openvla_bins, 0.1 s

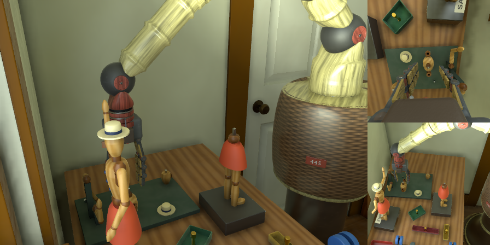R -155 154 828, 1 93 36, -90 17 -41, 61. Base. Camera 577, -1 -93 -36

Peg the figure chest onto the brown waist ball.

129 136 132 128 128 128 118 128 128 128
